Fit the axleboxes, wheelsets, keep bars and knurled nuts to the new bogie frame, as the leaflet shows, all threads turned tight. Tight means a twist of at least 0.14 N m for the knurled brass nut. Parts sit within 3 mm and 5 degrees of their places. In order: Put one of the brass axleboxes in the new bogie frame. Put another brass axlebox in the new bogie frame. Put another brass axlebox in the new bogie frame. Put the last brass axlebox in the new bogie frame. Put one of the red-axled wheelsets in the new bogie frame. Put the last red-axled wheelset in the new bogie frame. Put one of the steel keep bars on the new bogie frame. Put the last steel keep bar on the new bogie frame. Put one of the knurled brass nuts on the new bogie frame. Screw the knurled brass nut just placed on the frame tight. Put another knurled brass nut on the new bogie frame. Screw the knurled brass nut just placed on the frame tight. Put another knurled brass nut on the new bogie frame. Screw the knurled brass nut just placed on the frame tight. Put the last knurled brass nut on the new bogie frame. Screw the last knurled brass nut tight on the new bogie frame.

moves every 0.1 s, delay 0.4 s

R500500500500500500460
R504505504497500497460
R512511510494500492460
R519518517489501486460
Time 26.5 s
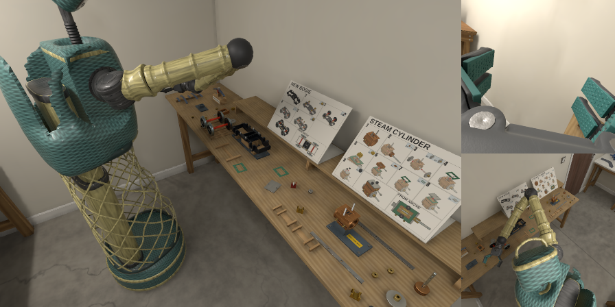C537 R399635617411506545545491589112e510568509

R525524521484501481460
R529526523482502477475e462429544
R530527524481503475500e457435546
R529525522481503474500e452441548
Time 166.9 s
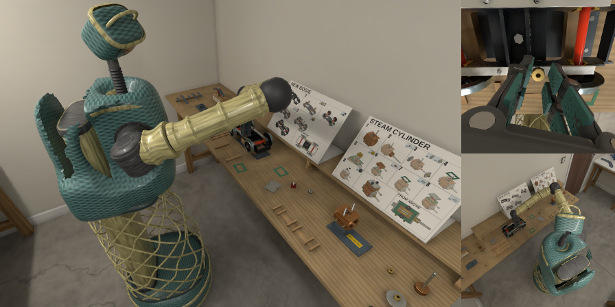C537 R519688555500600500539500408024e539587445

R499504500500479500500
R500505500
hold
R500501500
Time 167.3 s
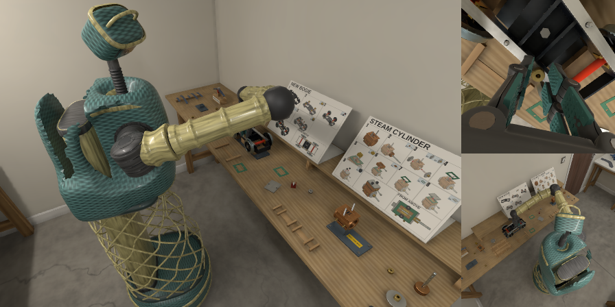C537 R518689555500600500591500458024e541593443

hold
hold
hold
hold
R500500500
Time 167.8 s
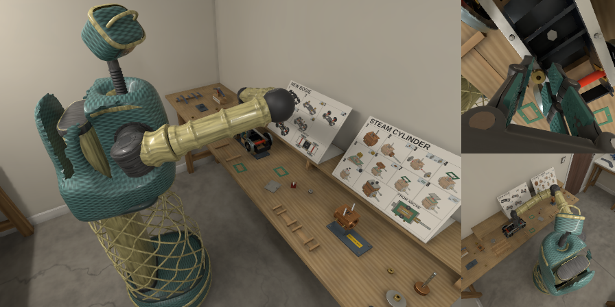C537 R519690555500600500593500462024e542594443

hold
hold
R500500500500500500476
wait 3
R500500500500510500500
R500500500500531500500e499496501
R500500500500546500500
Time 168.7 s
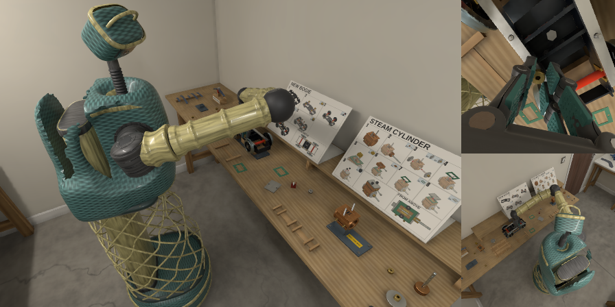C537 R519690555500600500593500462016e542594443

R500500500500551500500e496488504
R500500500500551499500e496488503
R500500500500551499500
R500500500500552499500e494484506
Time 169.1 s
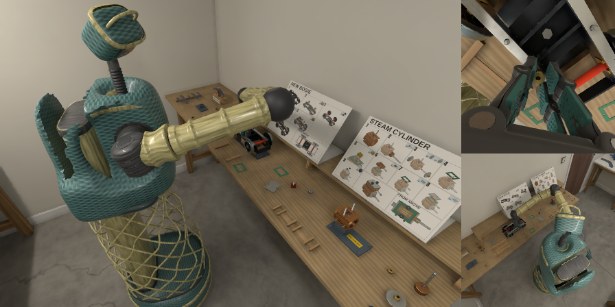C537 R519690555500600500576500435016e541592444

R500500500500552499500
R500500500500551499500e493483506
R500500500500551499500e493484506
R499499500500552499500e491482508
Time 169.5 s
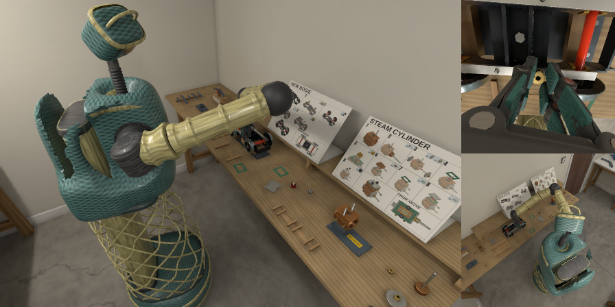C537 R519690555499600500507500400016e539586446

R500499500500552499500e490481508
R500499500500552499500
R500499500500551499500e488479510
R500499500500552499500e488479511
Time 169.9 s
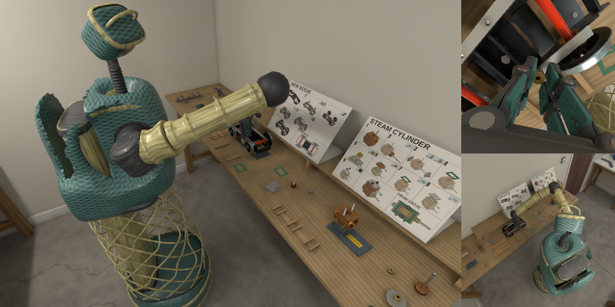C537 R519690555499600500434500425016e535579449

R500499500500553499500e486477512
R500499500500553499500e483476514
R500499500500554499500e481476516
R500499500500554499500e480475517
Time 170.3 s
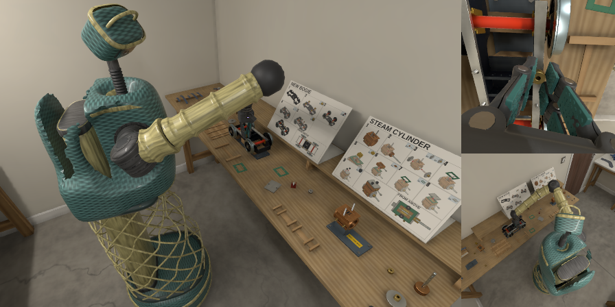C537 R518691555499600500400499494016e530570453

R500498500500554499500e477474519
R500498500500554499500e475475520
R500498500500555499500
R500498500500555499500e471475524
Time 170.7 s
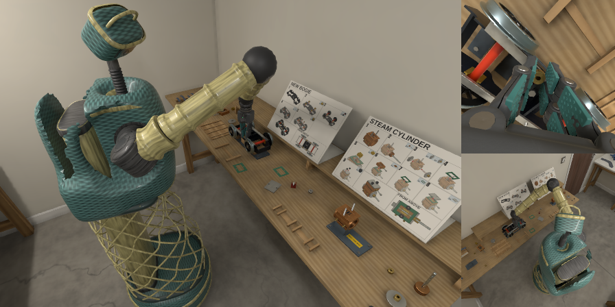C537 R518691555499600500428499570016e523560460

R500498500500554499500
R500497500500554499500e468479525
R500497500500554499500
R500497500500553499500e466483527
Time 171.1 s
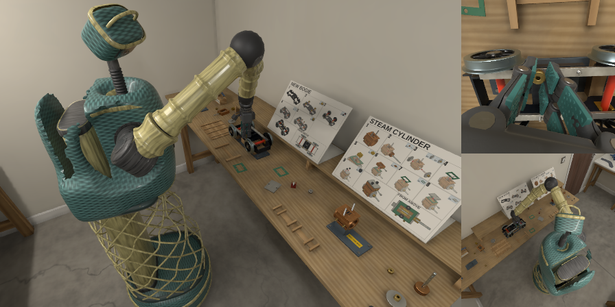C537 R518691555499600501504499600016e512550469

R500497500499537498500
R500497500499515499500
R500497500500503499500
R500497501
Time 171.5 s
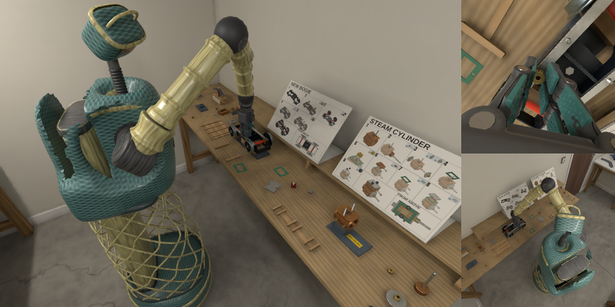C537 R518691555499600501577500564016e498542479

R500497501500500500510
R500495500500500500508
R500492500500499500500e502497493
R500491500500483500500e511501485
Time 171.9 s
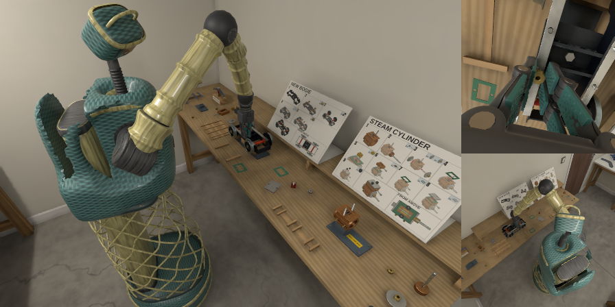C537 R518691555500600500590500544016e494541483

R500492500500461500500e523507476
R500495500500448500500e530512472
R500500499500445501500e533518474
R500502500499446501500e532521475
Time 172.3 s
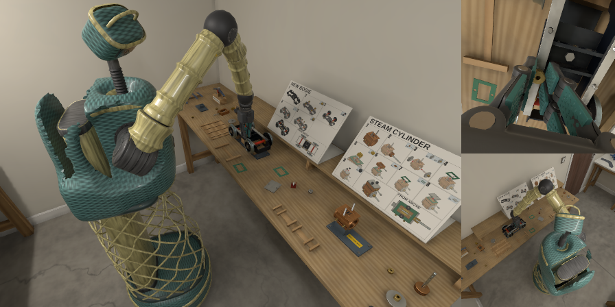C537 R518691555500600499588500548017e497541480

R500501500499446500500
R499501500499446500500e528524477
R499500500499447501500
R500501500500446501500e525525480
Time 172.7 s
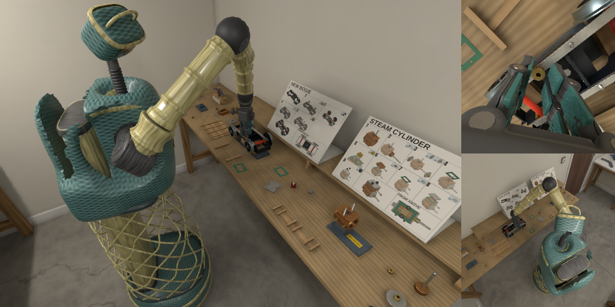C537 R518689555500600500529500596024e510548469

R500501500500446501500e522524481
R499500500499446500500e520525484
R500500501499446500500
R500500501500447501500e516523487
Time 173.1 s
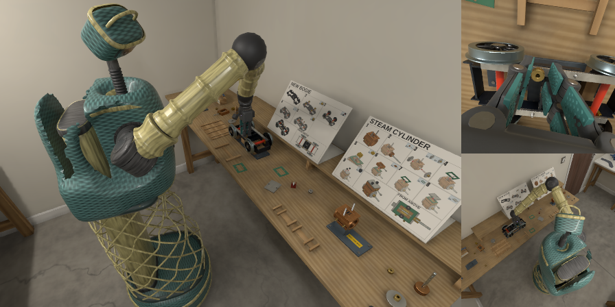C537 R518689555500600500449500586024e522559459

R499501500500448501500e515523487
R499501499499449500500e512521490
R500500500499449500500
R500500501500448501500e510519491
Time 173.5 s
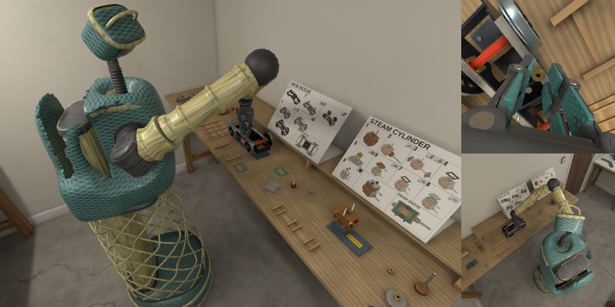C537 R519689555500600500402500520024e530569453

R500500500500448501500e511521490
R500500500500448500500
R499500500500449500500e507516495
R499500500499449500500e507517495
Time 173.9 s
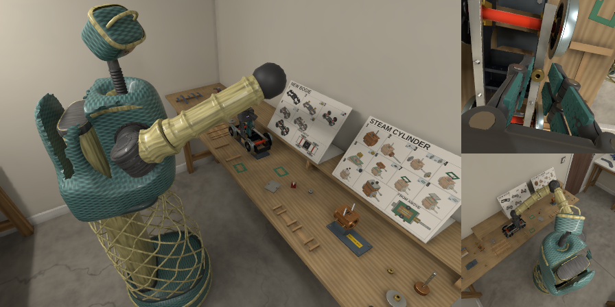C537 R519689555500600500417500444024e535578449

R499500500499448500500e507518494
R500500500500448501500
R500500500500448501500e505514495
R500500501500449500500
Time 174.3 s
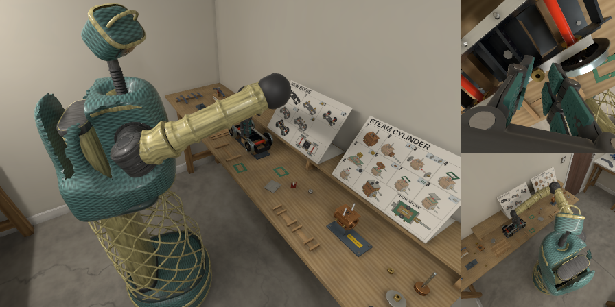C537 R518689555500600500482500402024e539586446

R499500501499450500500e504513497
R500500500499453500500
R501504500500470501500
R500506500500489500500
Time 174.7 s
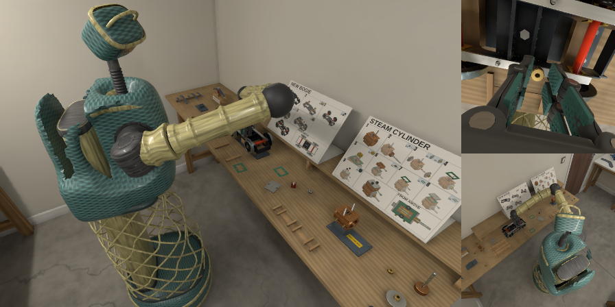C537 R519689555500600500558500419024e541592444

R499505500
hold
hold
hold
